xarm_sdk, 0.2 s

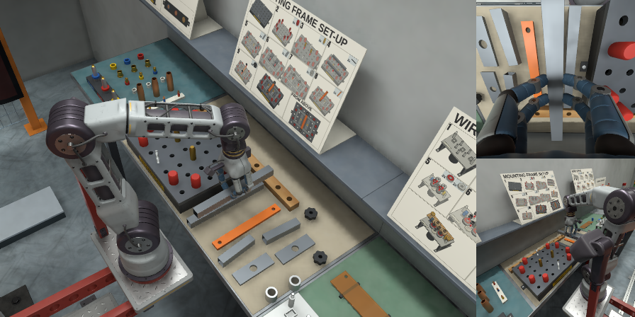R 581 -128 121, 1 -1 -100, -1 100 -1, 18, tips 18 -17 146, 18 17 146, -18 17 146, -18 -17 146. Base. Camera 86 -825 1161, 40 55 -73, 81 -59 0
arm.set_servo_cartesian([580.8, -128.2, 121.1, -179.6, 0.6, -179.4])
arm.set_gripper_position(122)
arm.move_thumb(18.3, -17.3, 145.6)
arm.move_index(18.4, 16.7, 145.8)
arm.move_middle(-18.4, 16.8, 145.8)
arm.move_ring(-18.4, -17.3, 145.7)
base.move(0.0, 0.0, 0.0)

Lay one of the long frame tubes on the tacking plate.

arm.set_servo_cartesian([586.3, -106.1, 133.0, -179.9, 0.2, -170.3])
arm.set_gripper_position(21)
arm.move_thumb(18.3, 12.5, 129.7)
arm.move_index(18.4, -23.9, 119.4)
arm.move_middle(-18.4, -24.4, 118.8)
arm.move_ring(-18.4, 23.6, 119.8)
base.move(0.0, -0.1, 0.0)
